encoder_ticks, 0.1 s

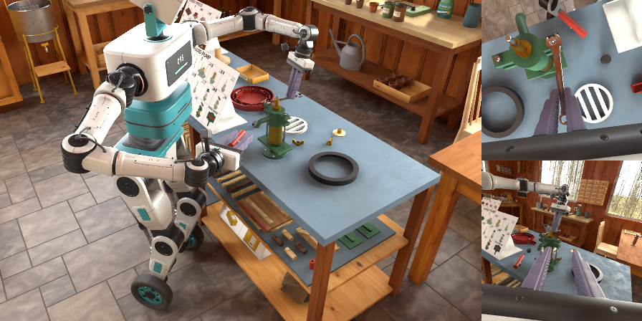R joints 66 81 -77 99 -9 62 -97, 446 -220 336, 16 98 -14, 99 -16 0, 40. L joints 95 53 -93 80 -73 95 -111, 488 310 223, -17 -19 -97, -67 74 -3, 12. Torso joints 384. Base. Camera 785 -1250 1037, -26 77 -59, 95 31 -1
2802,2968,1177,3174,1940,2751,950,40,3130,2652,989,2957,1219,3128,788,12,384,0,0,2048

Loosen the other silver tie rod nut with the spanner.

2802,2972,1177,3181,1940,2748,949,40,3130,2683,986,2982,1224,3137,838,0,384,0,0,2048
